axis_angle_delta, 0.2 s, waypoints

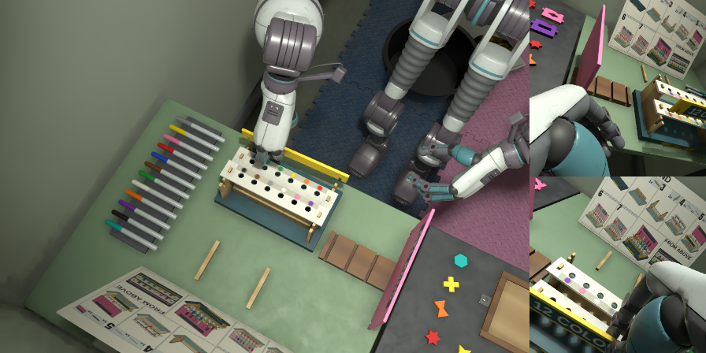R 537 -197 166, -13 -2 -99, 98 17 -13, 2, tips 22 44 153, 30 67 155, 5 67 154. L 376 75 112, 1 -85 -52, -93 -20 30, 40, tips 21 -28 153, 30 -88 155, 6 -88 154. Camera 927 46 1147, -30 -22 -93, -57 82 -1

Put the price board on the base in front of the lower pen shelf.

right position: 0.1 -1.1 -2.0; rotation: -0.16 0.07 -0.98 4.1; gripper: 0.0; thumb: 0.0 0.9 -0.3; index: 0.0 -0.8 -0.3; middle: 0.1 -0.3 -0.1
left position: 0.0 0.0 0.0; gripper: 4.0; thumb: 0.0 0.1 0.0; index: 0.0 0.0 0.0; middle: 0.0 0.0 0.0
